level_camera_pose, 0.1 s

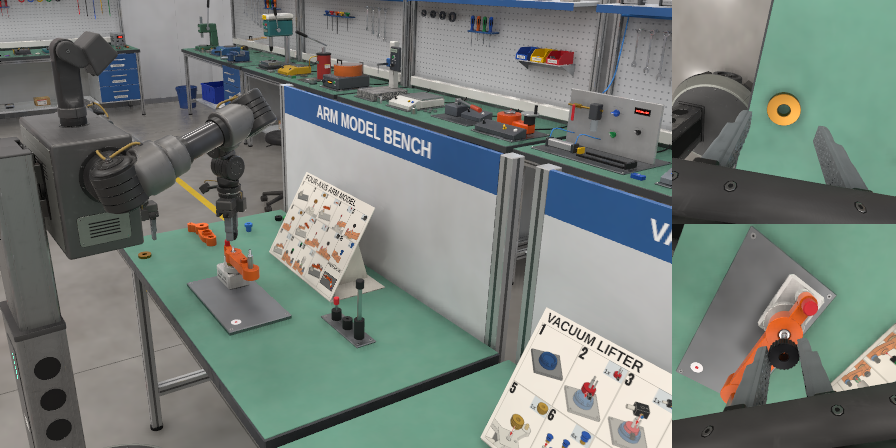R -309 732 1823, 0 100 0, 19 0 98, 29. L -648 841 2060, 0 100 0, 83 0 56, 66. Base. Camera 907, 0 36 93, 100 0 0
R423683706500600500519500598029 L338710765500600500583500556066 B500500500

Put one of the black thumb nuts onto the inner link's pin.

R423685706500600500519500598000
